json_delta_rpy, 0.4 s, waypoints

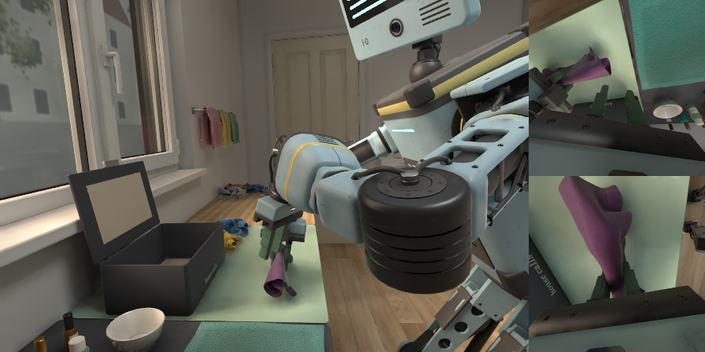R 471 16 49, 15 1 -99, -99 -5 -15, 21. L 472 166 147, 29 -17 -94, 50 87 0, 30. Base. Camera 390 794 389, 14 -98 -14, -99 -13 -5

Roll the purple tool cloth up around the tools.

{"right": {"position": {"x": 20.2, "y": 0.1, "z": 21.8}, "rotation": {"roll": 0.4, "pitch": -14.4, "yaw": -1.5}, "grip": 0.17}, "left": {"position": {"x": -0.1, "y": 0.0, "z": 0.0}}}
